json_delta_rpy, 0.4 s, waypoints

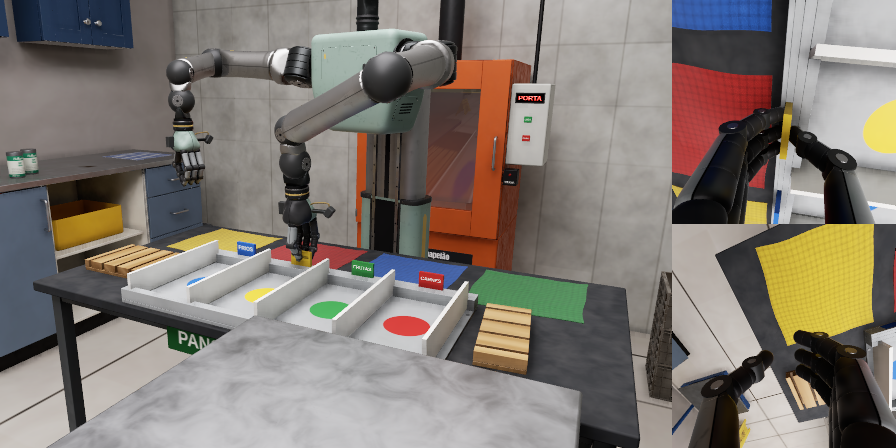R 398 -422 191, 0 0 -100, 1 100 0, 24, tips 0 -22 145, 23 20 147, 0 20 146, -23 20 147. L 394 68 57, -9 -1 -100, 96 26 -9, 2, tips 0 12 144, 23 -7 147, 0 -7 146, -23 -7 146. Base. Camera 1297 973 460, -73 -64 -25, -66 75 1

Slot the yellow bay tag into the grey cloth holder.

{"right": {"position": {"x": 0.1, "y": 0.1, "z": 0.0}, "rotation": {"roll": -0.1, "pitch": 0.0, "yaw": 0.0}, "thumb": {"thumb_x": 0.0, "thumb_y": -0.3, "thumb_z": 0.0}, "index": {"index_x": 0.0, "index_y": -0.1, "index_z": 0.1}, "middle": {"middle_x": 0.0, "middle_y": 0.3, "middle_z": 0.1}, "ring": {"ring_x": 0.0, "ring_y": -0.1, "ring_z": 0.0}}, "left": {"position": {"x": 0.1, "y": -0.3, "z": -7.1}, "grip": 0.00, "thumb": {"thumb_x": 0.0, "thumb_y": -31.4, "thumb_z": -19.4}, "index": {"index_x": 0.0, "index_y": 19.1, "index_z": -9.8}, "middle": {"middle_x": 0.0, "middle_y": 17.4, "middle_z": -8.8}, "ring": {"ring_x": 0.0, "ring_y": 16.9, "ring_z": -8.9}}, "base": {"forward": 0.0, "left": -0.1, "turn_left": 0.0}}
